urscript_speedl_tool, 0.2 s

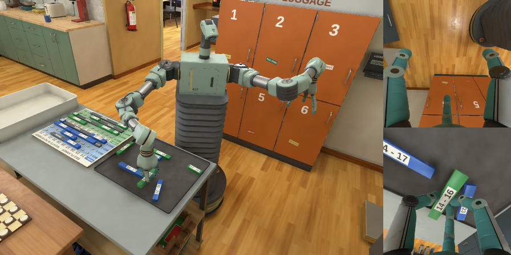R -159 847 806, -1 100 0, 86 1 -50, 17, tips 0 -23 146, 7 11 141, -6 11 141. L 681 648 1230, 0 100 0, -100 0 -1, 142, tips 0 82 147, 71 -41 147, -71 -41 147. Base. Camera 904, 3 56 83, 100 -6 0

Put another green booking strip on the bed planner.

speedl(in_tool([0.075, -0.183, -0.049, 0.01, -0.01, -0.65]), a=5) # right
rq_move(252) # right
set_thumb([0.000, 0.000, 0.000]) # right
set_index([0.000, 0.000, 0.000]) # right
set_middle([0.000, 0.000, 0.000]) # right
speedl(in_tool([0.001, -0.002, 0.001, 0.00, 0.00, 0.00]), a=5) # left
rq_move(0) # left
set_thumb([0.000, 0.000, 0.000]) # left
set_index([0.000, 0.000, 0.000]) # left
set_middle([0.000, 0.000, 0.000]) # left
set_base([0.000, 0.000, 0.00])
